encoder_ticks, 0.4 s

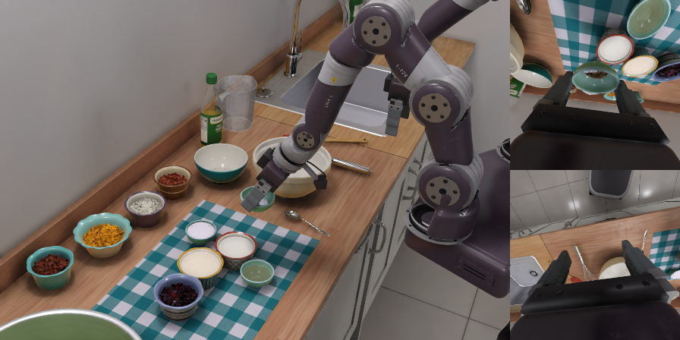R joints -18 5 15 119 0 41 0, 352 -98 247, 0 -1 -100, -31 95 -1, 94. L joints 18 17 19 127 5 -13 -4, 433 312 171, 46 17 -87, -32 95 1, 77. Torso joints 833. Camera -346 1138 981, 58 -60 -55, -70 -71 5
1849,2107,2215,3402,2043,2517,2045,94,2249,2245,2265,3490,2106,1902,1999,77,833

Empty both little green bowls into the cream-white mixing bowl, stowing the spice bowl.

1850,2107,2216,3402,2044,2517,2044,94,2095,2282,2251,3420,2088,1953,2024,70,833
